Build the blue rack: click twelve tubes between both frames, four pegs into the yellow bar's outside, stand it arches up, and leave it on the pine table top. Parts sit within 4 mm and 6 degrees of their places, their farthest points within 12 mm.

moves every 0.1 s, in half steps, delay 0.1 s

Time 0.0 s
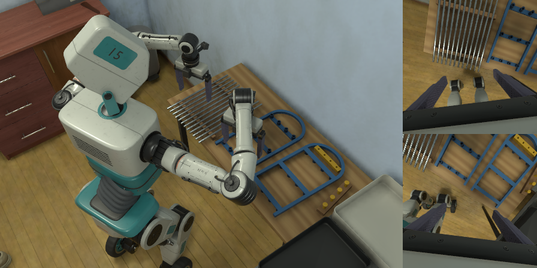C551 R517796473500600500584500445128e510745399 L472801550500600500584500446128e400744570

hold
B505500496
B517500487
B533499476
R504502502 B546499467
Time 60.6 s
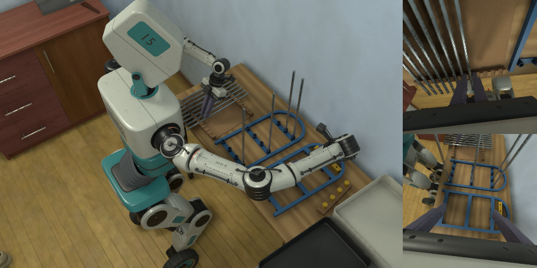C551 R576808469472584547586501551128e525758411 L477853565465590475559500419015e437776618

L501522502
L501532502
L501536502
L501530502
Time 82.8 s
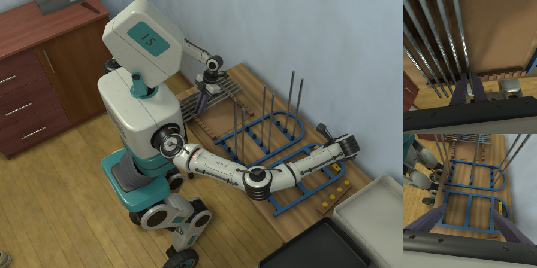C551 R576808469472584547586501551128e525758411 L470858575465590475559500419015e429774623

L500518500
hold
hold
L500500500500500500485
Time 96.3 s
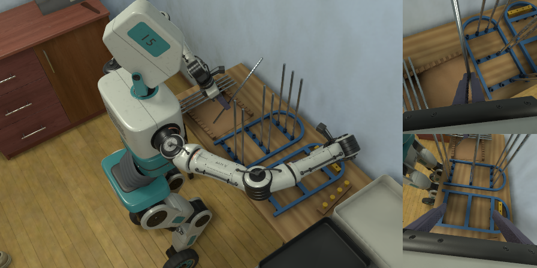C551 R576808469472584547586501551128e525758411 L507830556547588503527489404008e437758618

L554482466512510467500e535504476
L553482467510510468500e534508474
L553484467509510466500e532516473
L554488466511508465500
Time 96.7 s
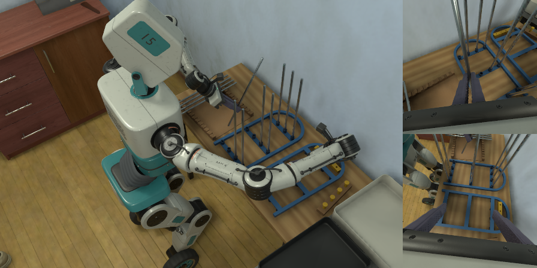C551 R576808469472584547586501551128e525757411 L519826548568573506517492402008e445759613

L554490466512510467500
L553494467510510468500
L550504471509508469500e529536470
L542514476507508474500
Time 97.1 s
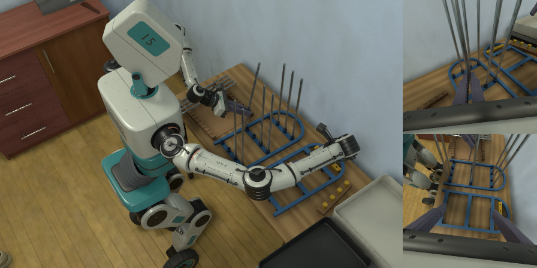C551 R576808469472584547586501551128e525758411 L531825541585553506509497400008e452766606

L529518482507506481500
L514518492504504491500
L504514495
L500508500500500500500
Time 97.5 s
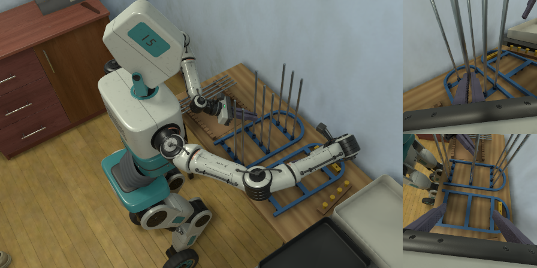C551 R576808469472584547586501551128e525758411 L536829538590543505505500400008e455773602

hold
hold
hold
L500506500
L500514500
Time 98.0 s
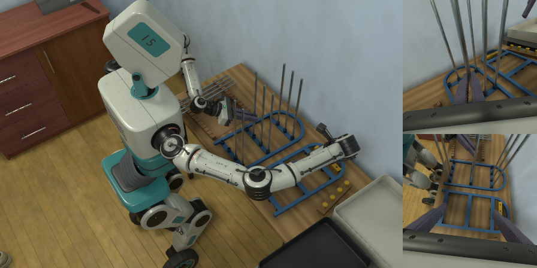C551 R576808469472584547586501551128e525758411 L536830538590543505505500400008e456774602

L502522499
L502528499e501516494
L498532501e501514494
L496536500499500503500
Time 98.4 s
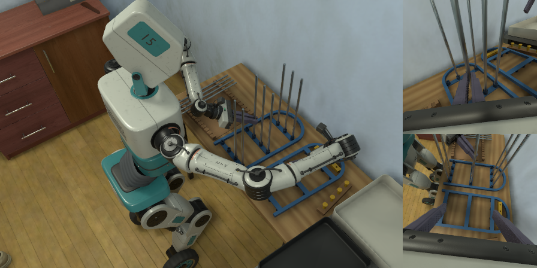C551 R576808469472584547586501551128e525758411 L537835538590542505505500400008e456777601

L496528500500500504500
L496522500500500507500
L496522500
hold
